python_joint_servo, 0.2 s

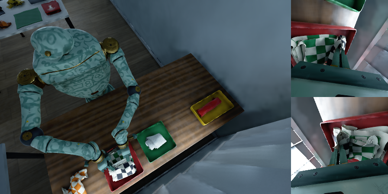R joints 93 22 -100 74 -141 54 142, 704 -92 86, 61 17 -77, -78 1 -62, 4. L joints 71 6 -61 65 51 -75 -20, 705 13 89, 62 -18 -77, 78 0 63, 4. Torso joints 256. Base. Camera 757 117 1005, -37 21 -91, 50 87 0
right.servo_j([1.615, 0.383, -1.749, 1.286, -2.456, 0.944, 2.482])
right.gripper.move(0.004)
left.servo_j([1.245, 0.109, -1.066, 1.132, 0.890, -1.312, -0.355])
left.gripper.move(0.004)
torso.move(0.256)
base.move(0.000, 0.000, 0.000)

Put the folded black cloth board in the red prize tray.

right.servo_j([1.617, 0.384, -1.749, 1.285, -2.372, 0.981, 2.419])
right.gripper.move(0.000)
left.servo_j([1.242, 0.098, -1.053, 1.118, 0.961, -1.377, -0.346])
left.gripper.move(0.000)
